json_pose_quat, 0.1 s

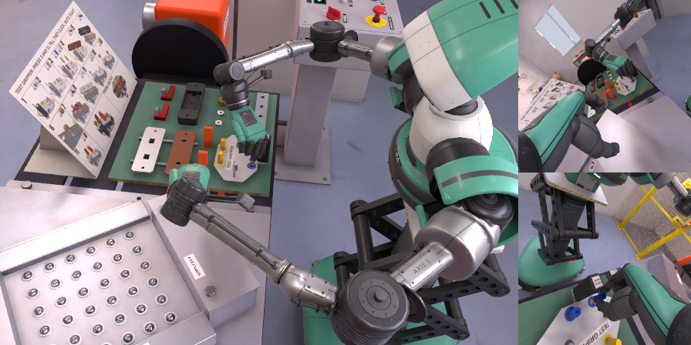R 451 -141 71, 0 -1 -100, -58 82 -1, 2, tips 15 35 124, 16 58 125, 7 45 63, -10 43 56, -22 42 51. L 560 116 179, 1 -21 -98, -4 98 -21, 67, tips 15 -6 125, 24 -88 126, 6 -88 125, -10 -40 66, -21 -39 59. Base. Camera 480 752 951, -4 -68 -73, -100 -2 7
{"right": {"position": [0.451, -0.141, 0.071], "rotation": [0.002, 0.303, -0.953, 0.004], "gripper": 0.002, "thumb": [0.015, 0.035, 0.124], "index": [0.016, 0.058, 0.125], "middle": [0.007, 0.045, 0.063], "ring": [-0.010, 0.043, 0.056], "little": [-0.022, 0.042, 0.051]}, "left": {"position": [0.560, 0.116, 0.179], "rotation": [0.004, -0.022, 0.994, -0.105], "gripper": 0.067, "thumb": [0.015, -0.006, 0.125], "index": [0.024, -0.088, 0.126], "middle": [0.006, -0.088, 0.125], "ring": [-0.010, -0.040, 0.066], "little": [-0.021, -0.039, 0.059]}, "base": [0.000, 0.000, 0.000]}

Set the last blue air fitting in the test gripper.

{"right": {"position": [0.451, -0.141, 0.068], "gripper": 0.000, "thumb": [0.016, 0.048, 0.120], "index": [0.018, 0.046, 0.121]}, "left": {"position": [0.560, 0.117, 0.178], "gripper": 0.068, "ring": [-0.010, -0.040, 0.065]}, "base": [0.000, 0.000, -0.001]}
